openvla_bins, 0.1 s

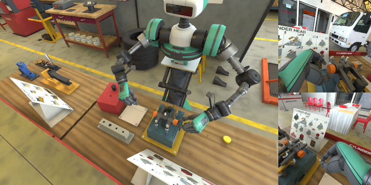R -18 60 780, 60 64 49, -25 73 -64, 0, tips 14 41 124, 18 52 125, 6 44 68, -10 42 60, -21 40 54. L 218 165 716, -73 24 64, 48 -48 74, 19, tips 15 -23 125, 16 -71 125, 6 -44 74, -10 -40 66, -21 -39 59. Base. Camera 1647, -10 -68 -73

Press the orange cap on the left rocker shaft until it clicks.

128 128 128 128 128 128 0 128 128 128 128 128 128 128 128 128 128 128 128 128 128 128 128 128 128 133 123 136 36 128 127 128 127 129 128 128 128 128 128 128 128 128 128 128 128 128 128
